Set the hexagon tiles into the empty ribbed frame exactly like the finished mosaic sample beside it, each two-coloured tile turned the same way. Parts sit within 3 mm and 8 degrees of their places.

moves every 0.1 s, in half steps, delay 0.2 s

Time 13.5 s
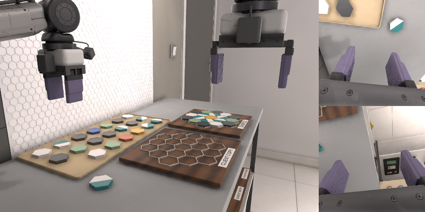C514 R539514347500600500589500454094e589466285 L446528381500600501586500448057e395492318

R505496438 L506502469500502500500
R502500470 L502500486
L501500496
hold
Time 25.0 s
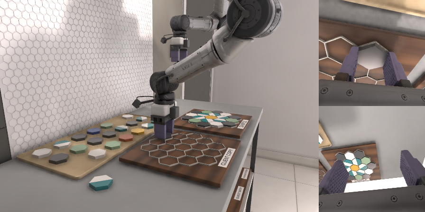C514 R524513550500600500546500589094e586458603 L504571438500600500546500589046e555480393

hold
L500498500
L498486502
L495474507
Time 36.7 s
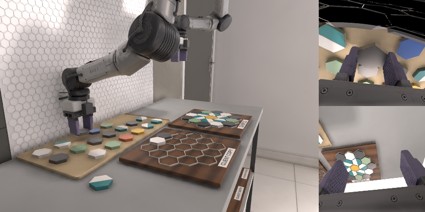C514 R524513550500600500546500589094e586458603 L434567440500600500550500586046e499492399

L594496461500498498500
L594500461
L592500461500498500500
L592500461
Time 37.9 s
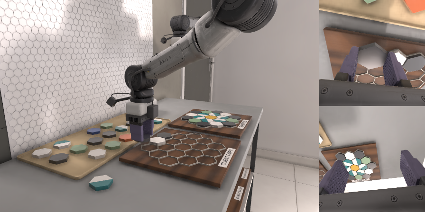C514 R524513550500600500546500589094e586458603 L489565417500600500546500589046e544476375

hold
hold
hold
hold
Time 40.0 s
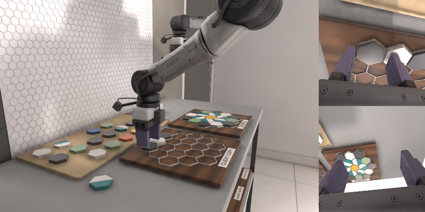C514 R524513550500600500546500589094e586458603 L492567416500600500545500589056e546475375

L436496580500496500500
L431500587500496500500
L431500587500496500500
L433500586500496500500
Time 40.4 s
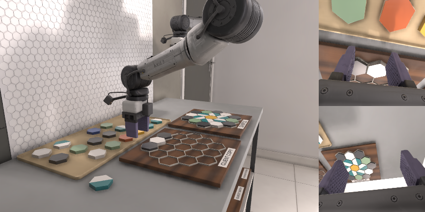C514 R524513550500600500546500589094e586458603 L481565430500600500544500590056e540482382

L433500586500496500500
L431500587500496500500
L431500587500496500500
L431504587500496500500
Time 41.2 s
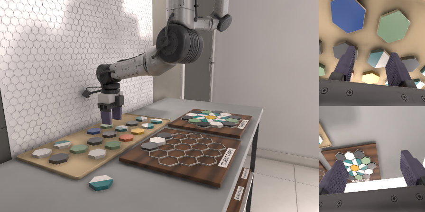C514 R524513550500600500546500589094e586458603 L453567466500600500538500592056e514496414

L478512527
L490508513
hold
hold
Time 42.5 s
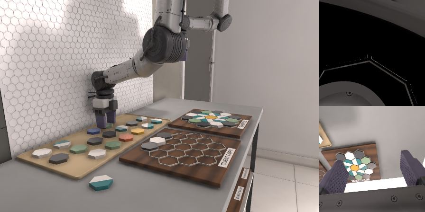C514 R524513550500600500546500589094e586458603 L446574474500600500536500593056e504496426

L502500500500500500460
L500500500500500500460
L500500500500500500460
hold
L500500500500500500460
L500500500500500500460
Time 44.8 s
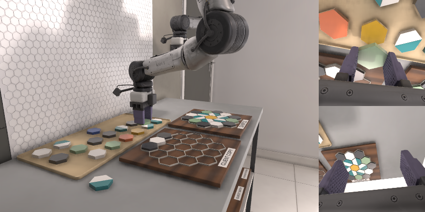C514 R524513550500600500546500589094e586458603 L487563454500600500542500591046e539490401

L591500456500504500500
L585506457
L574512462500504500500
L557516472
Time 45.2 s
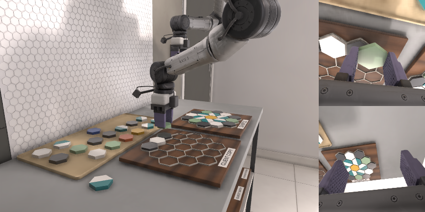C514 R524513550500600500546500589094e586458603 L506563445500600500544500590046e553481391

L537514481
L519510491
L508504497
hold
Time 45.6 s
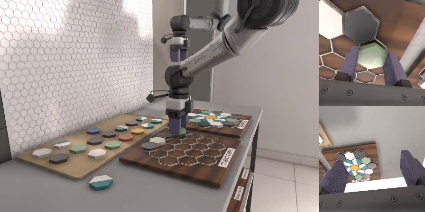C514 R524513550500600500546500589094e586458603 L517566439500600500546500589046e559475386

hold
hold
L498510500
L498518502
L498518502
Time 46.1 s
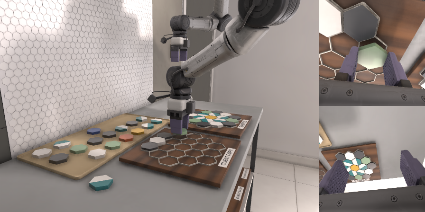C514 R524513550500600500546500589094e586458603 L517567439500600500545500589046e560474386

L500510502
L500506500
L500502500498502500510
hold
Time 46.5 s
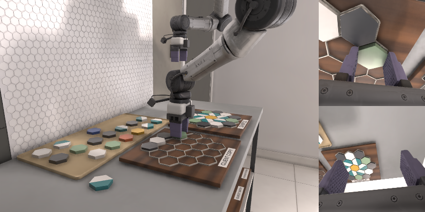C514 R524513550500600500546500589094e586458603 L517570439500600500545500589046e559476388

L500500500500500500500
hold
hold
hold
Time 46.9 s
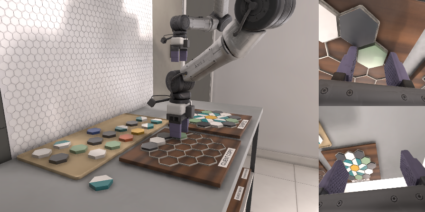C514 R524513550500600500546500589094e586458603 L517570439500600500546500589056e559476388

L500498500
L500486502
L497476506500496500500
L487476520500488500500
L474482541500478500500
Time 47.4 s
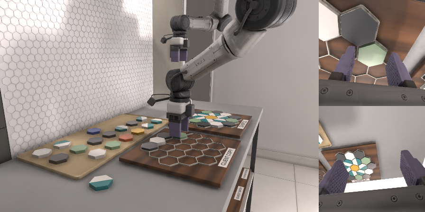C514 R524513550500600500546500589094e586458603 L517568439500600500546500589056e559476387

L456490567500466500500
L448498582500456500500
L445500587500452500500
L445500587500450500500
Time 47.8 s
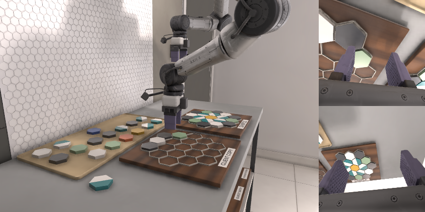C514 R524514550500600500546500589094e586458603 L511565449500600500528500596056e561478396

L445500587500450500500e470530595
L445500589500452500500e453532576
L443500587500454500500e439532560
L445500587500452500500e428532550
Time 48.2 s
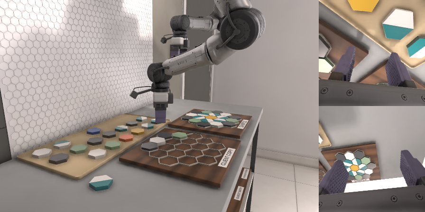C514 R524513550500600500546500589094e586458603 L499566468500600500492500600056e558485417

L445504587500452500500e419530545
L446510585500452500500e415526547
L453516574500458500500e426516550
L461520561500466500500e435510543
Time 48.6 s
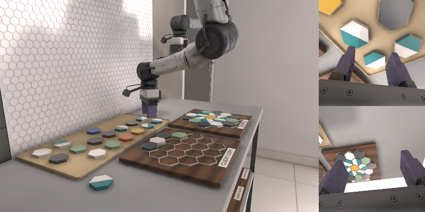C514 R524513550500600500546500589094e586458603 L488566486500600500459500591056e543492429

L474518545502476500500e451506530
L482512528502484500500e465504517
L494506513500492500500e485502508
hold
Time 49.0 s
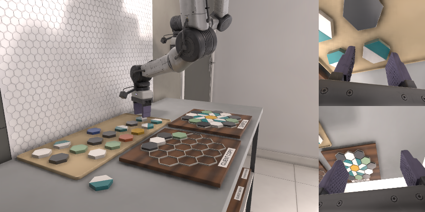C514 R524513550500600500546500589094e586458603 L480570497500600500440500580056e529494438

L500500500
hold
hold
hold
L500510500
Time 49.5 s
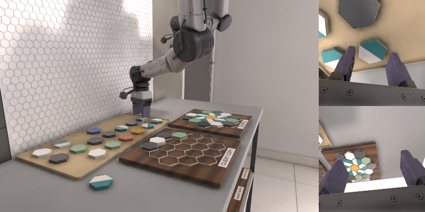C514 R524513550500600500546500589094e586458603 L480570499500600500438500578056e527495439

L498518500
L498518500
L500512500502498500460
L500506500502498500460
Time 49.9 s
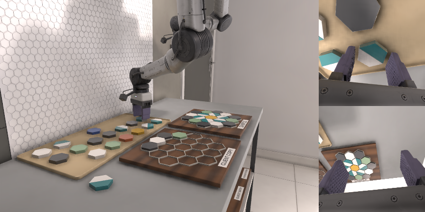C514 R524513550500600500546500589094e586458603 L479573498500600500438500578056e526495439

L500502500500500500460
hold
hold
L502500500500500500460
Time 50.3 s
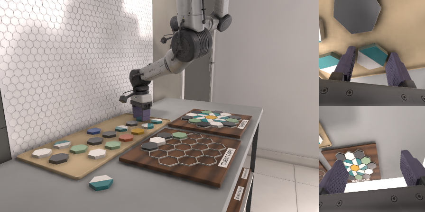C514 R524513550500600500546500589094e586458603 L479574498500600500438500578051e526495440

L502498500500500500490
L502486498500502500490
L503472494500506500490
L509466477500520500500
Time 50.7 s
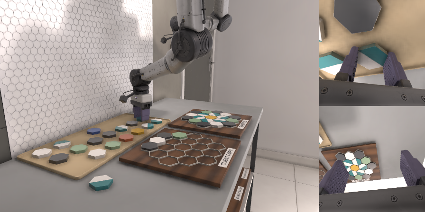C514 R524513550500600500546500589094e586458603 L480574498500600500438500578046e526495440

L518464456500536500500
L530468431500558500500
L536474416500572500500e500500383
L539486409500580500500
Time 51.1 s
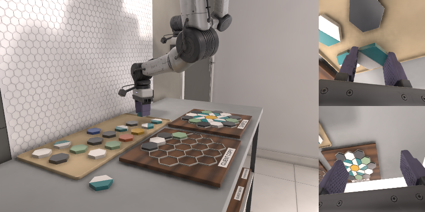C514 R524513550500600500546500589094e586458603 L482566492500600500453500588046e529495433

L539494407498582500500
L541500409498580500500
L541500411500580498500
L541502409500580498500
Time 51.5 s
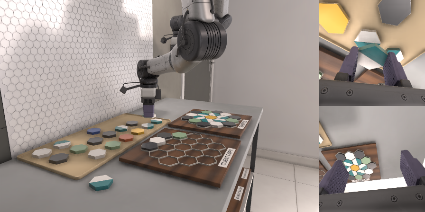C514 R524513550500600500546500589094e586458603 L490563474499600500509500600046e528494408

L539500409500580500500
L541500409500580500500e449456400
L541500411500580500500
L539502409500580500500
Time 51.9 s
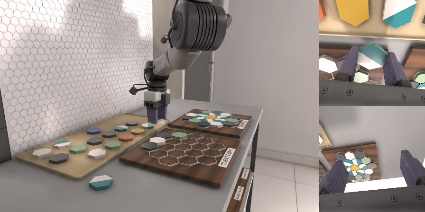C514 R524513550500600500546500589094e586458603 L499563455500600500562500578046e522488385

L541502411500578498500
L535508422500570500500
L527514435500558500500
L521516454500542500500
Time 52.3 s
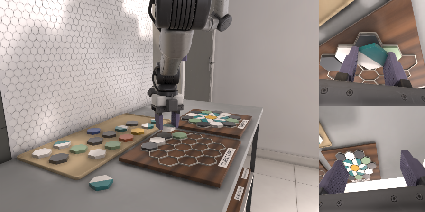C514 R524513550500600500546500589094e586458603 L508564436500600500595500532046e511477367

L512512471498526500500
L506508487498512500500
hold
hold
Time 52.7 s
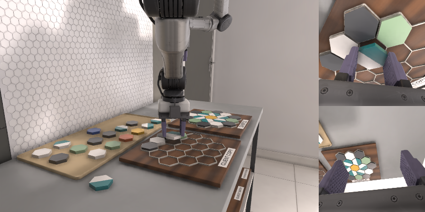C514 R524513550500600500546500589094e586458603 L511567428500600500600500505046e507472362

hold
L498508502
L500516502
L500516502
L500512500
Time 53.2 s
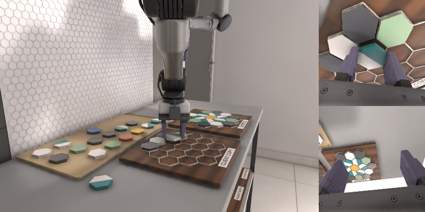C514 R524513550500600500546500589094e586458603 L511569428500600500600500505046e507473363

hold
L500504500502500500510
hold
hold
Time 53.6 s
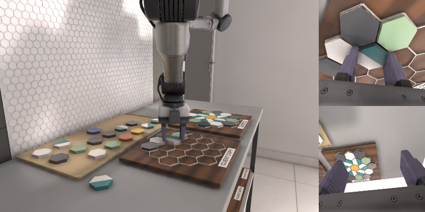C514 R524513550500600500546500589094e586458603 L511570428500600500600500505046e507474363

hold
hold
hold
L500498500
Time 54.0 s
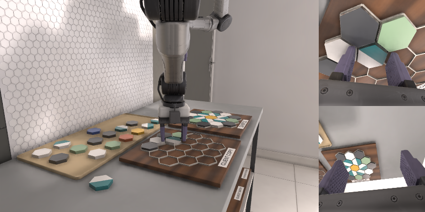C514 R524513550500600500546500589094e586458603 L511570428500600500600500505056e507474363

L498486500
L492474499500498500500
L472474500500490500500
L446484498500480500500
L415492500500472500500
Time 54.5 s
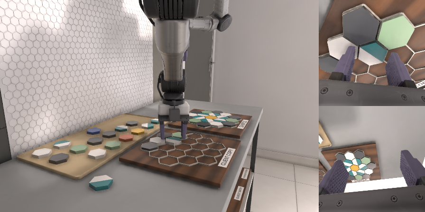C514 R524513550500600500546500589094e586458603 L510567428500600501600500506056e506472361

L395498499500464500500
L383500498500462500500
L383500498500462500500
L383500498500462500500
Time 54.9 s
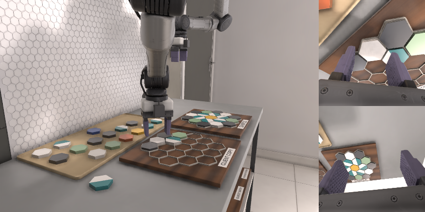C514 R524513550500600500546500589094e586458603 L495565427500600500597500524056e501471361

L385500498500460500500
L385500498500460500500
L385498498500462500500
L385498500500462500500
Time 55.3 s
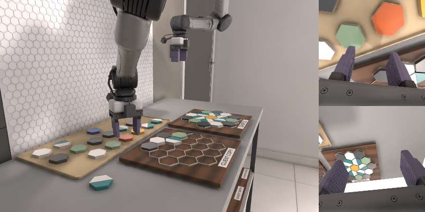C514 R524513550500600500546500589094e586458603 L471566427500600500586500550056e493472364

L385500498500460500500
L385506498500460500500
L387510498498462500500
L399516500500466502500
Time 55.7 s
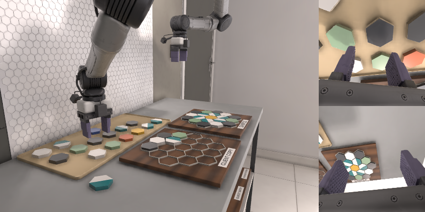C514 R524513550500600500546500589094e586458603 L447565426500600501569499573056e485474370

L417518498500472502500
L444518498500480500500
L464512499500488500500
L482508499
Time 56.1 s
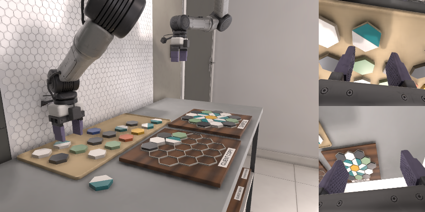C514 R524513550500600500546500589094e586458603 L426568426500600500549500587056e477478380

hold
L500500500
hold
hold
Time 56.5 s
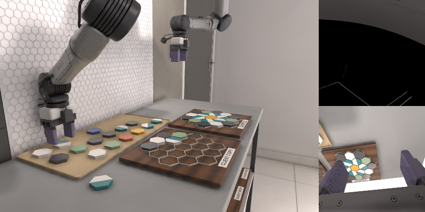C514 R524513550500600500546500589094e586458603 L421570426500600501544499590056e475479385

L500510500
L502518500498498500500
L502518502
L500512502
hold
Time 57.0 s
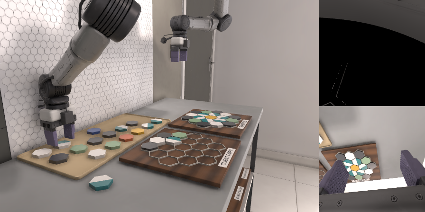C514 R524513550500600500546500589094e586458603 L421572426500600500543500590056e475479386

hold
hold
L500502498500500500460
L500502498500500500460
L500500500500500500460
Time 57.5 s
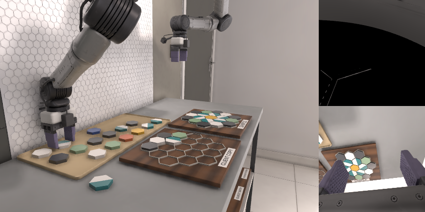C514 R524513550500600500546500589094e586458603 L421574426500600500543500590056e475480387

hold
L500500500500500500460
L500500500500500500490
L502492500500500500490
